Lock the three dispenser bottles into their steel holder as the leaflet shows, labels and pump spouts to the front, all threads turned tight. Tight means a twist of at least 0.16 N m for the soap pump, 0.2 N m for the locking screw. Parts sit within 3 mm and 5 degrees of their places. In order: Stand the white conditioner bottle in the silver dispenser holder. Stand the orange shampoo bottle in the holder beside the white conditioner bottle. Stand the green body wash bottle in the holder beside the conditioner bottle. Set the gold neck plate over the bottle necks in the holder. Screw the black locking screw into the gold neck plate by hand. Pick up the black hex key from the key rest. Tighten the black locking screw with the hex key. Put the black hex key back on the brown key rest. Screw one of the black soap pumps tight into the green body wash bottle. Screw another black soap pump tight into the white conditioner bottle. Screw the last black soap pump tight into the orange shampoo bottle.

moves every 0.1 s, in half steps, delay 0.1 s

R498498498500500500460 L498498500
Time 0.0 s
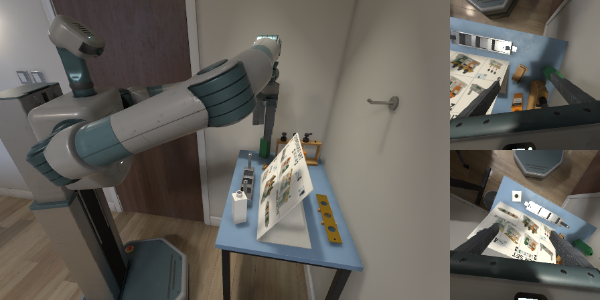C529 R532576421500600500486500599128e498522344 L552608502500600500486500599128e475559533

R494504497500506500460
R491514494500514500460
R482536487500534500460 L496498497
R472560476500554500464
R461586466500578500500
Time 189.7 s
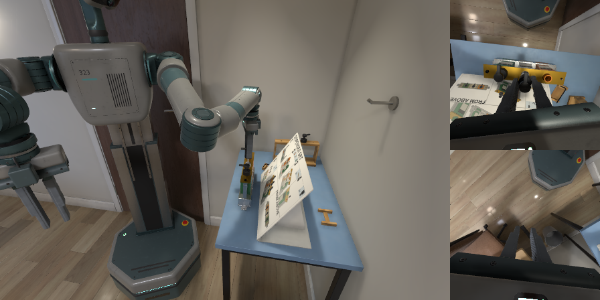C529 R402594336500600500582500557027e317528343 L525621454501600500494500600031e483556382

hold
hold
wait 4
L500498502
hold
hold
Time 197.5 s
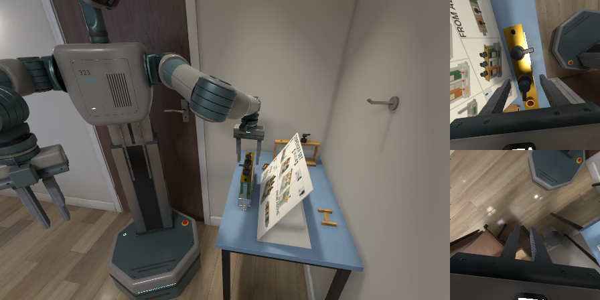C529 R402594336500600500582500557027e317528343 L526629454501600500402501519074e492535382

L498498500500486500500
hold
hold
L498498502500500500460
L498498502500500500460
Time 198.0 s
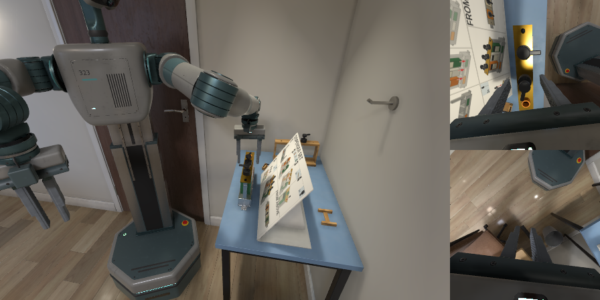C529 R402594336500600500582500557027e317528343 L526629454501600500400501508074e493532383

L498498502500500500460
L498498502500500500460
L498498502500500500490
L498498502500500500490
L498498502500516500490
L498498502500554500500
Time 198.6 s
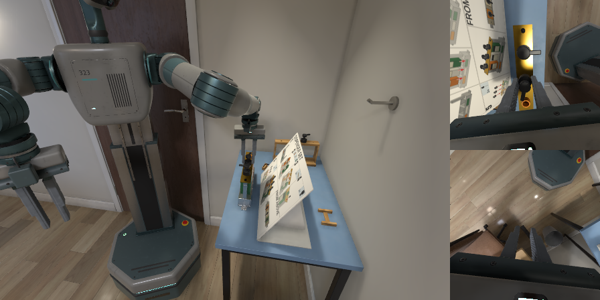C529 R402594336500600500582500557027e317528343 L526629454501600500400501508032e493532383

L498498502500592500500
L498498500500618498500
L498500500500628498500
L498500500500630500500
L498500502502630500500
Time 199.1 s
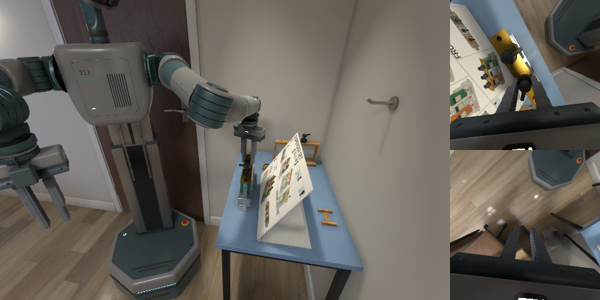C529 R402594336500600500582500557027e317528343 L526629454501600500422501562032e490540382

L498498502502630500500
L498498502502632498500
L498500502500632500500
L498500502500632500500
L498500502500630500500
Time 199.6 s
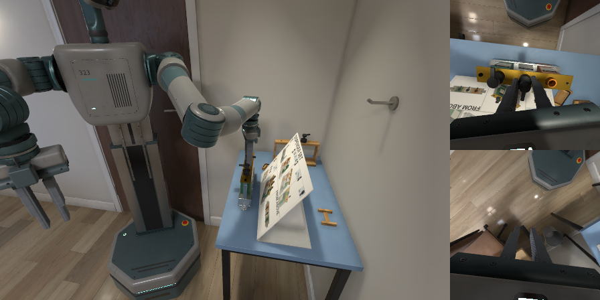C529 R402594336500600500582500557027e317528343 L526629454501600500503500600032e484553382

L498498502502630498500
L498498502502630498500
L498498502502632498500
L498500502502632500500
L498500502502632500500
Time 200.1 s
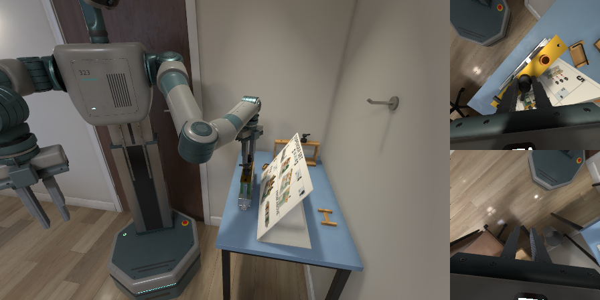C529 R402594336500600500582500557027e317528343 L526629454501600500582500558032e480567384

L498500502502630498500
L498500502500616498500e477556522
L498498502500578498500
hold
hold
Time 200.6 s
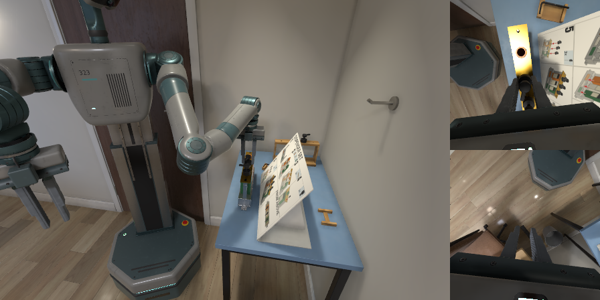C529 R402594336500600500582500557027e317528343 L526630454500600500597500477032e476580389

hold
hold
L500498502500500498540
L500498502500500498540
L498498502500500500528
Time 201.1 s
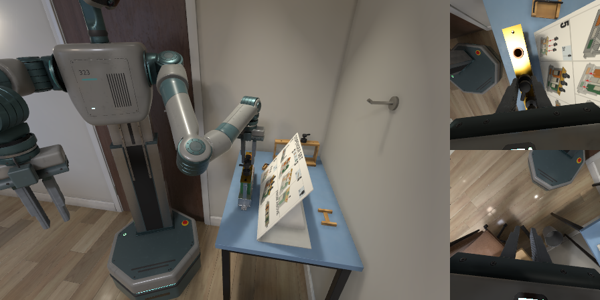C529 R402594336500600500582500557027e317528343 L526630454501600500596499472045e475580389

hold
L498498502500496500500
L498498502500462500500
L498498502498418500500
L498498502498382500500
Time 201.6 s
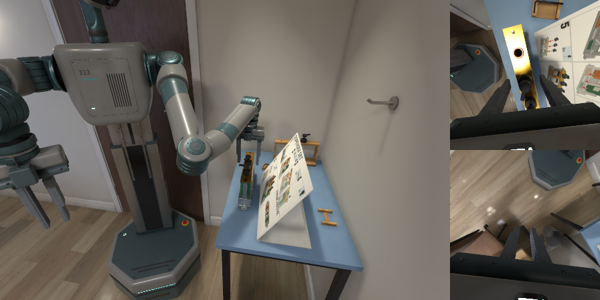C529 R402594336500600500582500557027e317528343 L526630454501600500597499476073e475580389

L498498500498364500500
L498498500500358500500
L498498500500356500500
L498498502500354500500
L498498502498354500500
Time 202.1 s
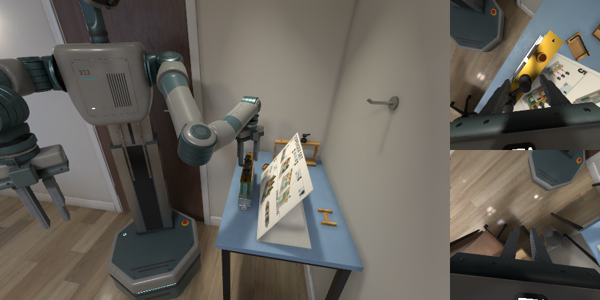C529 R402594336500600500582500557027e317528343 L526630454501600500578500562073e480566384

L498498502498354500500
L498498502498356500500
L498498502500356502500
L498496502500356502500
L498496500500356500500
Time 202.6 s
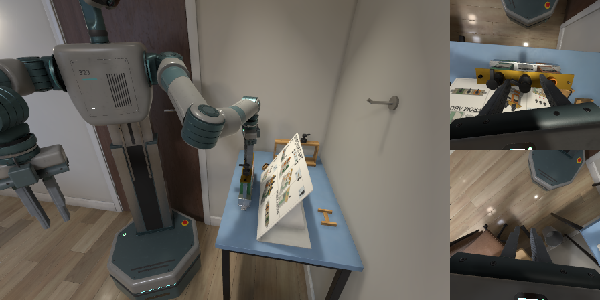C529 R402594336500600500582500557027e317528343 L526630454501600500487501599073e485552382

L498498500498356500500
L498498502498354500500
L498498502498354500500
L498498502500356500500
L498498502500356500500
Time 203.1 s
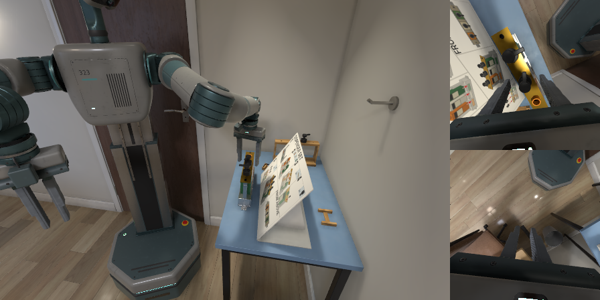C529 R402594336500600500582500557027e317528343 L526630454501600499408501540073e492537382

L496498501500356500500
L498496500498354500500
L498496500498356500500
L498498502498356500500
L498498502500356500500
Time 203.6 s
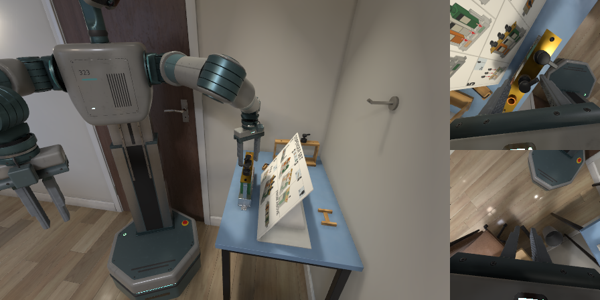C529 R402594336500600500582500557027e317528343 L526630454501600500419500442073e499522386

L496498503500354500500
L498498502500354500500
L496498501498356500500e537430543
L498498500498356500500
L498496502498358500500
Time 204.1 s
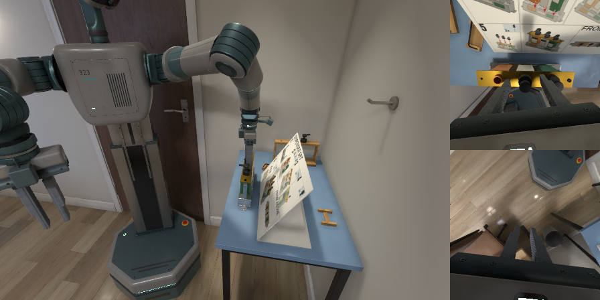C529 R402594336500600500582500557027e317528343 L526630454501600500508500400073e507507394

L498496500500392500500e527448542
L496498503500436500500
L496498501
hold
hold
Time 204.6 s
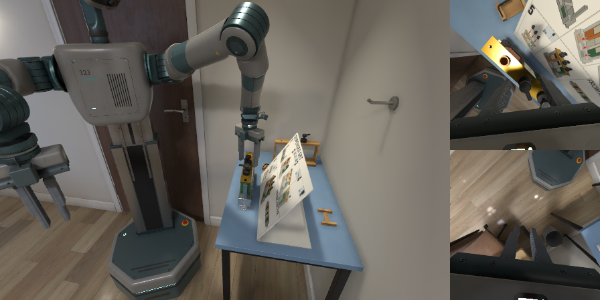C529 R402594336500600500582500557027e317528343 L526630454501600500569499428073e513498401

L498498502500502500460
L498498502500502500460
L498498502500500500460
L498498502500500500467
L498498502500502500500
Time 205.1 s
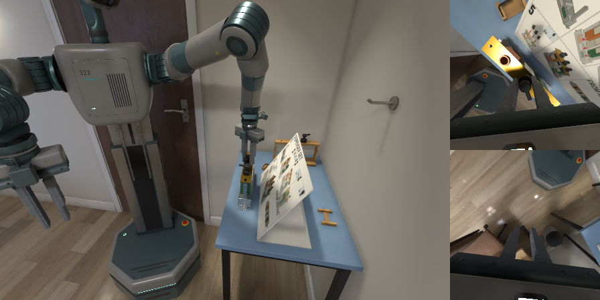C529 R402594336500600500582500557027e317528343 L526630454501600500569499428032e513498402

L498498502500538500500
L498498502500582500500
L498498502502620500500e455564444
L496500501502638500500
L496500501502642498500
